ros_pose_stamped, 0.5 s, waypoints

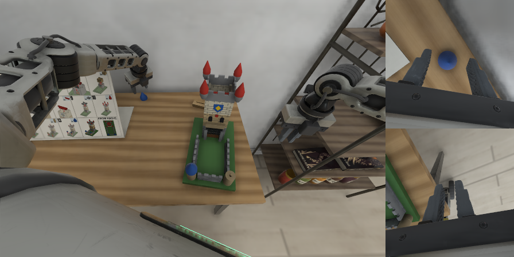R 460 -171 133, 0 -1 -100, 20 -98 1, 18. L 587 482 67, 17 36 -92, 90 -43 0, 56. Base. Head 20 53. Camera 110 26 525, 57 21 -79, 34 -94 0
right_pose: {position: {x: 0.4598, y: -0.1707, z: 0.1327}, orientation: {x: 0.995, y: 0.099, z: -0.001, w: 0.003}}
right_gripper: {position: 0.0177}
left_pose: {position: {x: 0.5872, y: 0.4818, z: 0.0666}, orientation: {x: -0.828, y: -0.522, z: -0.173, w: 0.111}}
left_gripper: {position: 0.0560}
base: {forward: 0.0000, left: 0.0000, turn_left: 0.000}
head: {pan: 0.349, tilt: 0.918}

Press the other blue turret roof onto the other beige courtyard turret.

right_pose: {position: {x: 0.4597, y: -0.1708, z: 0.1327}, orientation: {x: 0.995, y: 0.099, z: -0.001, w: 0.003}}
left_pose: {position: {x: 0.5869, y: 0.4807, z: 0.0556}, orientation: {x: -0.828, y: -0.522, z: -0.174, w: 0.111}}
head: {pan: 0.347, tilt: 0.919}
